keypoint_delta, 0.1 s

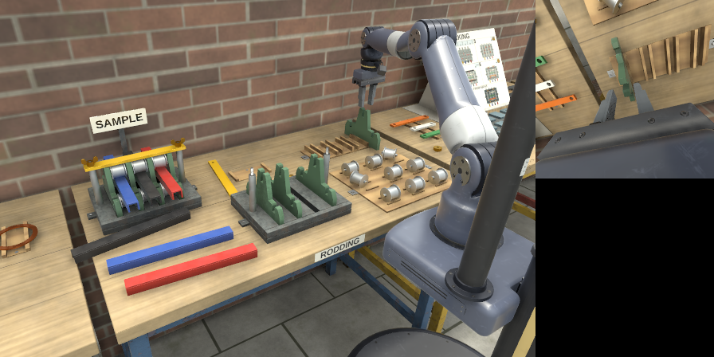R 353 481 1394, 0 100 0, -87 0 -50, 34. Base. Camera 633, 0 50 87, 100 0 0

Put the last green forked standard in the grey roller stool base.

R500505500 B500500500
